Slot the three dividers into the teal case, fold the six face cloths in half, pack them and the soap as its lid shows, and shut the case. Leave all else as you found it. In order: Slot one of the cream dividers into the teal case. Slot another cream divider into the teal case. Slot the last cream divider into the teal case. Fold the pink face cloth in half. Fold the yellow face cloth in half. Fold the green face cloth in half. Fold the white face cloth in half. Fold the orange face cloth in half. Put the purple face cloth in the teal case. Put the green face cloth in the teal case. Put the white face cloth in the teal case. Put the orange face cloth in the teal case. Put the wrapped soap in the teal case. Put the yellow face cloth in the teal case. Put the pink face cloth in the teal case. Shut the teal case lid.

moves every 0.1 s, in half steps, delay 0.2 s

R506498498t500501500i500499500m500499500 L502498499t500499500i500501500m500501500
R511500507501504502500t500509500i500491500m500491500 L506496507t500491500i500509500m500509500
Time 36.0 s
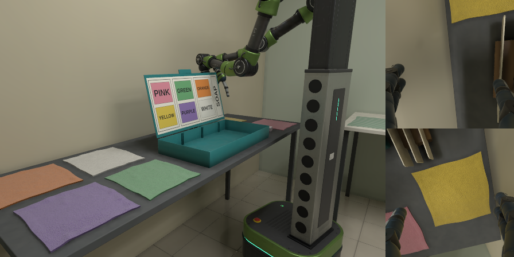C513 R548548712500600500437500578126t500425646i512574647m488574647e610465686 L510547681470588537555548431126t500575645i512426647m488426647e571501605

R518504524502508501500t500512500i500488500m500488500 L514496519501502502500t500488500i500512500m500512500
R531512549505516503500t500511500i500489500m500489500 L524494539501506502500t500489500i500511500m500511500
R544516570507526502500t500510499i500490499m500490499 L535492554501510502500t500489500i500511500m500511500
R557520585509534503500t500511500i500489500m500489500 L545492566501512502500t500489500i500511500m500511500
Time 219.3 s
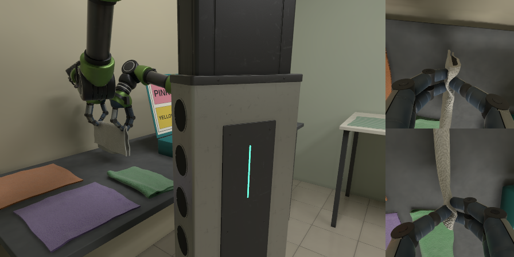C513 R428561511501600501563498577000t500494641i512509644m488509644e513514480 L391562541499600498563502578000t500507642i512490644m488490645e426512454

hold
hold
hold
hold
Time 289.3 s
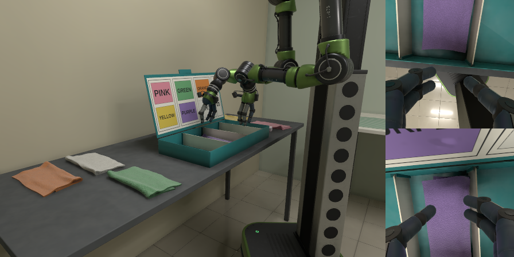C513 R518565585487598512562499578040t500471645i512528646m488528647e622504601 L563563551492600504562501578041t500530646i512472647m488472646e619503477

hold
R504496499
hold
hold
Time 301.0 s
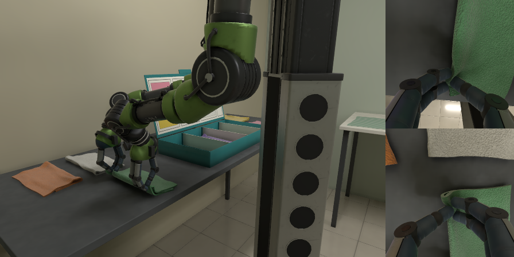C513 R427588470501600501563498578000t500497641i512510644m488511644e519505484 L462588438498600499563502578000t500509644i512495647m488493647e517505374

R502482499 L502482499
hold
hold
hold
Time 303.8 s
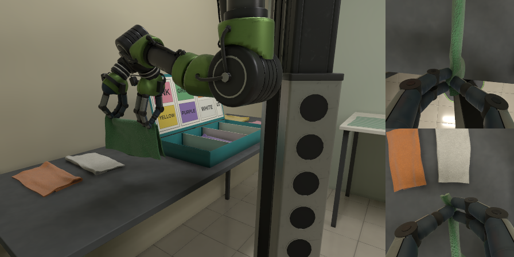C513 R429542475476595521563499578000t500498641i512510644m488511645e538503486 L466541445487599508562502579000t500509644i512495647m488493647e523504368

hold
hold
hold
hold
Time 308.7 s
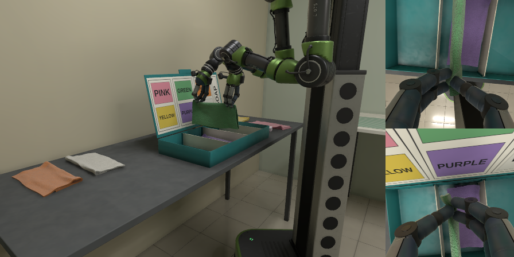C513 R506541574476595522564499577000t500498641i512510644m488511645e615503584 L543542544487599508562502578000t500509644i512495647m488493647e599504467

hold
R507498510 L507500510
R513500523 L513500523
R520502540501498502500 L523500541
R525504551 L529502554
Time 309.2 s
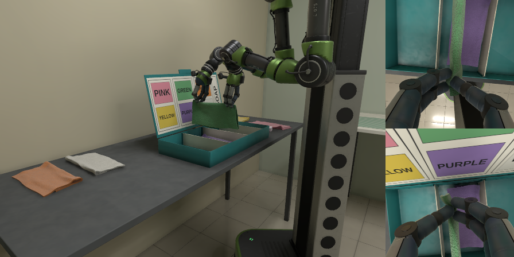C513 R506541575476595522564499577000t500498641i512510644m488511645e616503584 L543542545487599508562502578000t500509644i512495647m488493647e599504467

R530508560502498501500 L533506561500498500500
R532512559 L533512561
R529520550 L530520552
R525528536501500502500 L526526538
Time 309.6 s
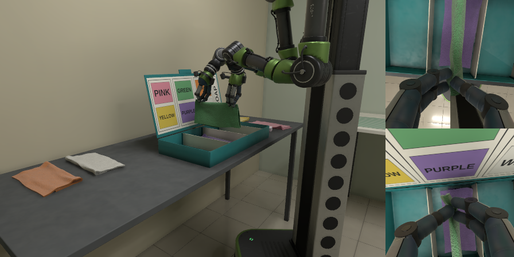C513 R510542584475594522563499578000t500498641i512510644m488511645e622501581 L547543554487599508562502578000t500509644i512495647m488493647e596505470

R518534524 L521534523
R515538516 L515538514
R512540513 L512540511
R515538514 L514540513
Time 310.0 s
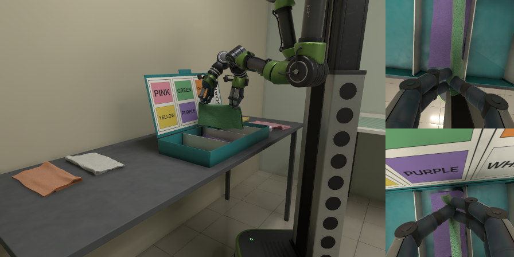C513 R514547590474594522563499578000t500498641i512510644m488511645e625500578 L552547561487599507562502579000t500509644i512495647m488493647e595505471

R516536518 L518536518
R519532522 L519532522
R513534517 L515534516
R507536508 L509536508
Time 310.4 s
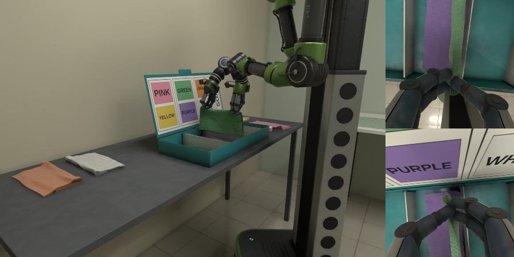C513 R517554593474594522563499578000t500498641i512510644m488511645e627500576 L554554564487599508562502579000t500509644i512495647m488493647e594505472

R499538496 L499538496
R492538488 L494538485
R486534479 L487536479
R482532476 L484532475
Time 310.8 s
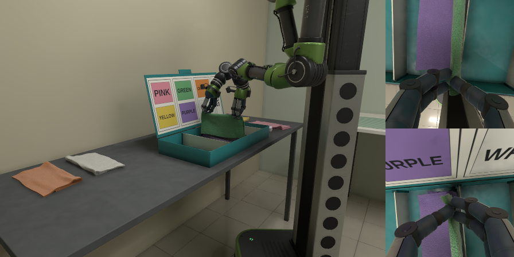C513 R518560595474594522563499578000t500498641i512510644m488511645e627500575 L555560565487599508562502579000t500509644i512495647m488493647e594505472

R482530474 L482530474
R482530474 L481528472
R479528473 L481528472
R479528473 L481530472
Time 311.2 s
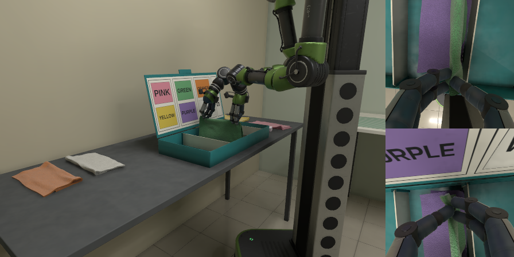C513 R515567590474594522563499578000t500498641i512510644m488511645e624501579 L552567561487599508562502579000t500509644i512495647m488493647e595505470

R482530474 L482530474
R482532476 L482532474
R482532476 L484532475
R484532475 L484532475
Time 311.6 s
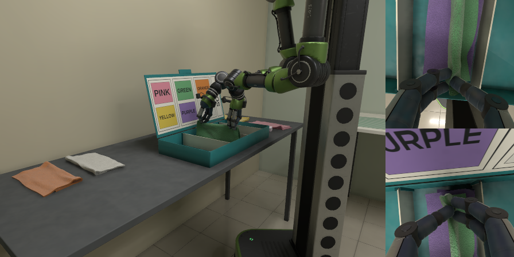C513 R511572586474594522563499578000t500498641i512510644m488511645e620502581 L548572557487599508562502579000t500509644i512495647m488493647e596505470

R483532478 L485532477
R483532478 L485534477
R485534477 L485534477
R482532476 L484534475
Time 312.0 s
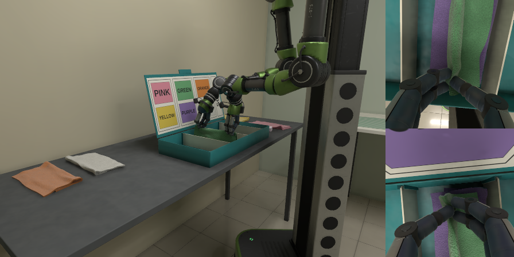C513 R508578582474594522563499578000t500498641i512510644m488511645e616503582 L545578552487599508562502579000t500509644i512495647m488493647e596505470

R485534477 L482532476
R485532477 L485532477
R486526481 L488526481
R490520486 L492520486
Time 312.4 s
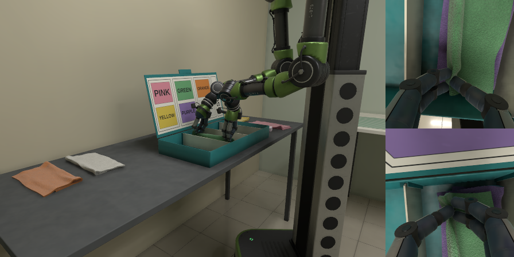C513 R505584578474594522563499578000t500498641i512510644m488511645e611504583 L542584549487599508562502579000t500509644i512495647m488493647e596505471

R495510491 L495512491
hold
hold
hold
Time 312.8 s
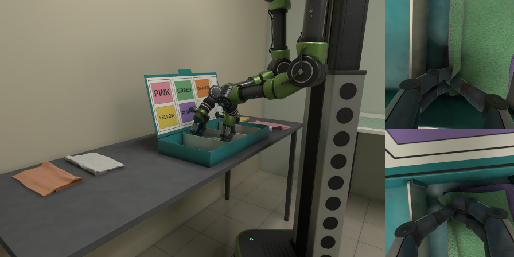C513 R503587576474594522563499578000t500498641i512510644m488511645e609504583 L540587546487599508562502579000t500509644i512495647m488493647e595505471

Ri500483492 L504498499t500474484i500524486
R500496500t500511493i500489495m500488495 L502496499t500482490i500515491m500516491
Rt500494501i500502500m500501500 Lt500500498i500497497m500499497
Rt500481504i500511502m500510502 L502496499t500513502i500485500m500487500
R502494499t500479505i500512502m500512502 L502494499t500515503i500484500m500485501
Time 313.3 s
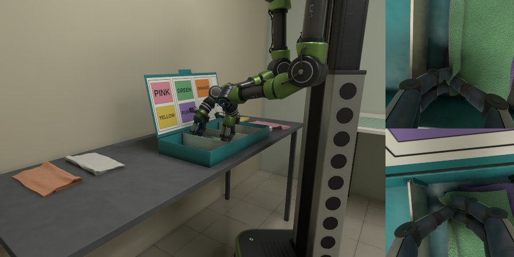C513 R503587576474594522563499578000t500497641i512510645m488511645e609504583 L540587546487599508562502579000t500509643i512493647m488492646e595505471

R502492499t500482504i500511502m500511502 L502490499t500516503i500486501m500485501
R502488499t500493501i500505501m500505501 L502488499t500506501i500494500m500493500
R502484499t500496500i500501500 L501484498t500501500
R502480499t500498500 L501482498
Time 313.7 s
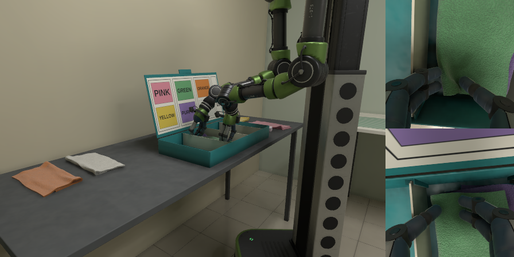C513 R503586576474594522563499578028t500477645i512522647m488522647e609504583 L540586547487599508562502579029t500525646i512478647m488479646e596505471

R503476497t500496500i500504500m500504500 L501476498t500503500i500495500m500492501
R503468497t500490500i500511500m500511500 L503468497t500510500i500489500m500484500
R505460496 L506460498m500488500
R505454496 L506454498m500495500
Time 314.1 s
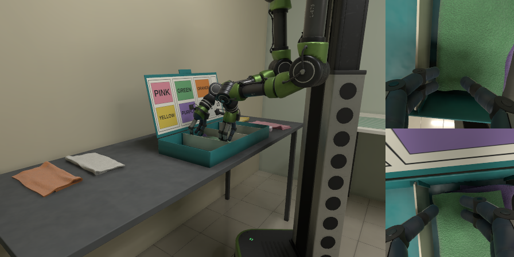C513 R503582576474594522563499578037t500472646i512526647m488526647e611504584 L540582546487599508562502579038t500527646i512473647m488472647e597505470

R507448496 L508450498
R511436495499500498500 L509438495
R513424494499500496500 L513424494
R517414495496500493500 L517414495499500498500
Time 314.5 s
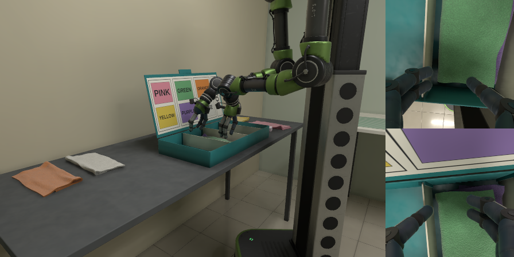C513 R504573575474594522563499578050t500466645i512533647m488533647e614503584 L541573546487599508562502579050t500534646i512467647m488466647e599504468

R522414496493500490500 L520414496
R520426498493500490500 L520428496
R516444497493500492500 L516446497498500499500
R510468499 L510468499
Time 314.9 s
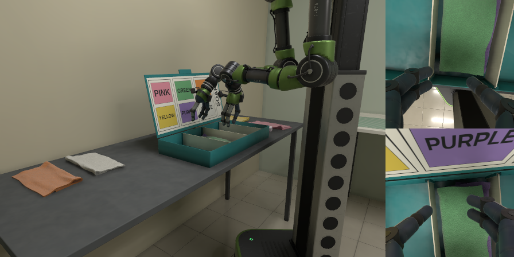C513 R507561574478596519563499578050t500466645i512533647m488533647e616503584 L543561545487599508562502579050t500534646i512467647m488467647e600504466

hold
hold
hold
hold
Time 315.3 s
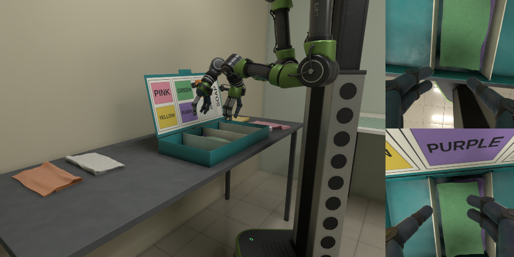C513 R508555574481597517563499578050t500466645i512533647m488533647e616503584 L545555545488599507562502579050t500534646i512467647m488467647e601504465

B503503500
B507509499
B512515498
B516521498
B521526498
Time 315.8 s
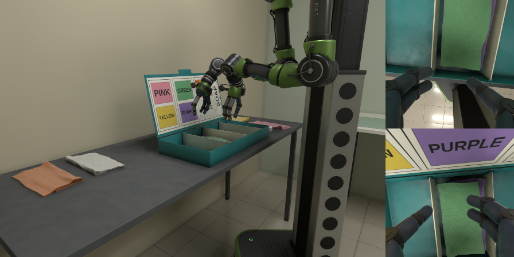C513 R507555573481597517563499578050t500466645i512533647m488533647e613503580 L544555543488599507562503579050t500534646i512467647m488467647e598504462

B526532497
B530537496
B533541495
B536545495
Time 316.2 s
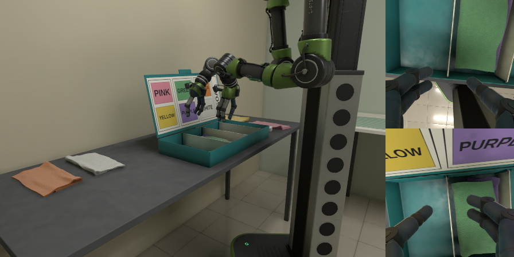C513 R497555561481597517563499577050t500466645i512533647m488533647e603503568 L534555532488599507562502578050t500534646i512467647m488467647e586504449

B539549495
B542552495
B544554495
B545555494
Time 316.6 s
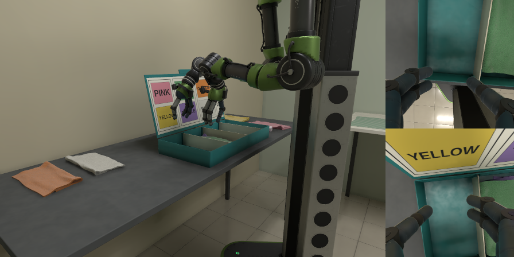C513 R481555544481597517564499576050t500466645i512533647m488533647e586503548 L517555514488599507564502577050t500534646i512467647m488467647e568504430

L499500498 B545556494
B546557494
B546557494
B545556494
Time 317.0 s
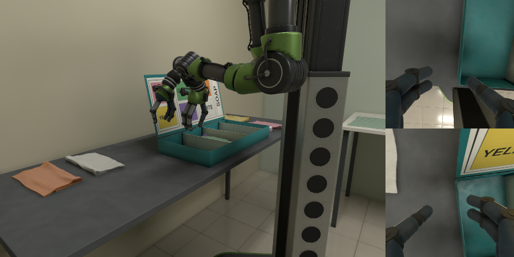C513 R461555523482597518566498575050t500466645i512533647m488533647e567503525 L496555492488599507565502576050t500534646i512467647m488467647e546504408

B543554495
B542552495
B540549495
B537545495
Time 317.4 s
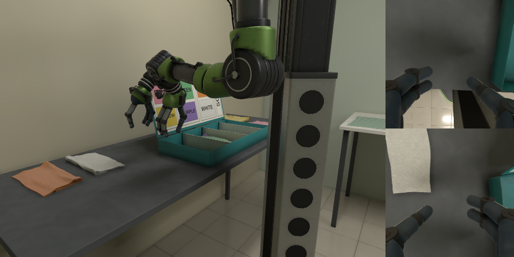C513 R441555502482597518567498574050t500466645i512533647m488533647e547503504 L476555471488599508566502575050t500534646i512467647m488467647e525504386

B533541496
B529537496
B525532497
B521526497
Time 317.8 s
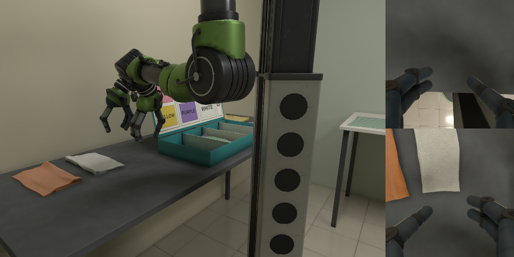C513 R425555486482597519568498573050t500466645i512533647m488533647e532503487 L459555455489599508567502574050t500534646i512467647m488467647e508504370

B517521498
B512515498
B507509499
hold
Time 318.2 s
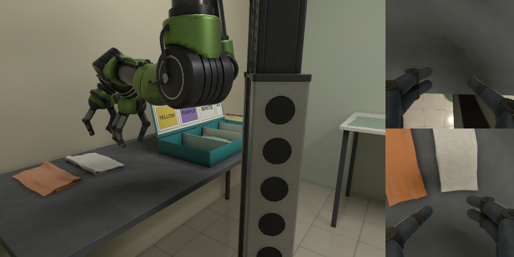C513 R416555477482597519569498573050t500466645i512533647m488533647e524503478 L450555445489599508568502573050t500534646i512467647m488467647e499504361

hold
hold
hold
hold
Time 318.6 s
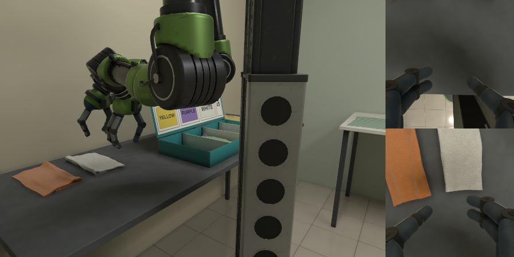C513 R415555477482597519569498573050t500466645i512533647m488533647e523503478 L449555445488599508568502573050t500534646i512467647m488467647e498504361

hold
hold
hold
hold
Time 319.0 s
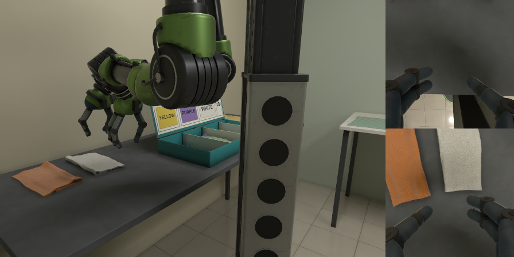C513 R415555477482597519569498573050t500466645i512533647m488533647e523503478 L449555445489599508568502573050t500534646i512467647m488467647e498504361

hold
R502506499e500506500 L502506499e500506500
R502520499e500520500 L502520499e500520500
R502538499e500536500 L502538499e500536500
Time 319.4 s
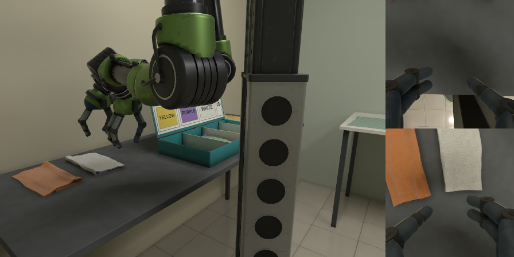C513 R415555477482597519569499573050t500466645i512533647m488533647e523503478 L449555445488599508568502573050t500534646i512467647m488467647e498504361

R502552499e500548500 L502554499e500548500
R502560499e500552500 L502562499e500552500
R502558499e500552500 L502558499e500552500
R502550499e500552500 L502548499e500552500
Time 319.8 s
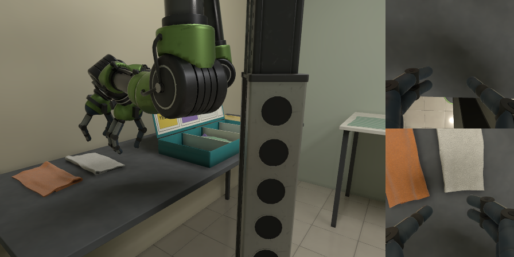C513 R415562477482597519569498573050t500466645i512533647m488533647e523510478 L449562445488599508568502573050t500534646i512467647m488467647e498511361

R502534499e500548500 L502532499e500548500
hold
hold
hold
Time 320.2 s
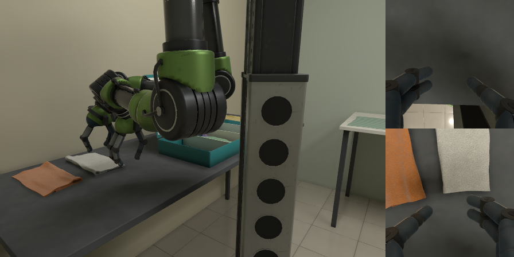C513 R415571477482597519569498573050t500466645i512533647m488533647e523518478 L449570445488599508568502573050t500534646i512467647m488467647e498520361

hold
hold
R486498510498498499500t500503500i500498500m500497500 L486500510t500497499i500502500m500502500
R468498524497498497500t500512497i500491498m500490498 L470500526498498499500t500489498i500508499m500508499
R444500544494496493500t500504499i500496499m500496499 L447502545497496497500t500496499i500503499m500503499
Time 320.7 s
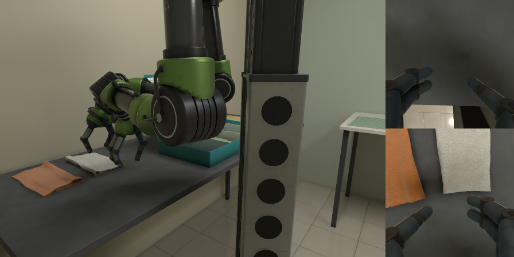C513 R415571477482597519569499573050t500466645i512533647m488533647e522518478 L449571445488599508568502573050t500534646i512467647m488467647e498520361

R425502558493494492500t500513497i500489498m500489498 L430502558496494495500t500487497i500510498m500510498
R415502567491494490500t500496502i500502501m500503501 L419502566496494493500t500504501i500499501m500499501
R412502570491494490500 L416502569496494493500
R414502569490494488500 L417504571494494495500
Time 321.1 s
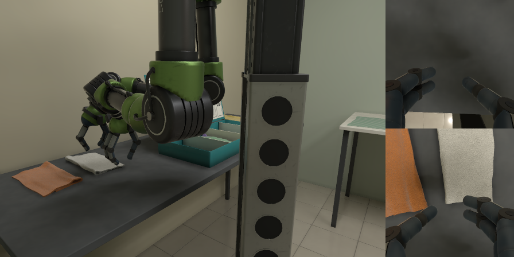C513 R405571484486598515566499575031t500476643i512525645m488524646e507520477 L440571452490599506566502575032t500524644i512474645m488474645e488520373

R414502567493494490500 L419504570494492495500
R415504567493494490500 L420506569496494495500i500499500m500499500
R415508567491496490500 L418508568496496495500
R415516567491496490500 L420516568496498495500
